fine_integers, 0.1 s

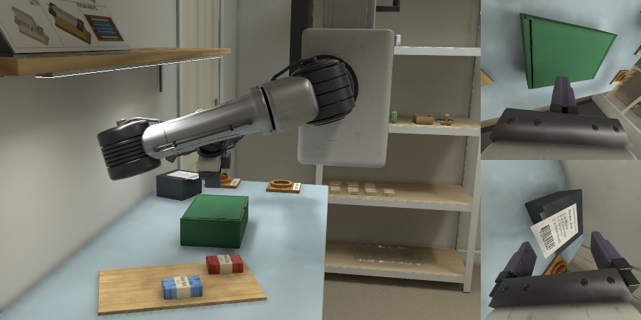R 481 -502 119, 67 -23 -71, 67 -23 71, 94. L 326 -99 165, 4 -42 -91, 8 -90 42, 0. Base. Camera -11 1271 524, 19 -96 -21, -98 -19 2
48102,-50236,11936,19885,14159,5911,9400,32593,-9860,16519,27084,1267,308,0,0,0,0

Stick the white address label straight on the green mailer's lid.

49505,-50727,10535,19873,14155,5915,9400,32606,-9871,16501,27082,1268,301,114,-2,22,-2
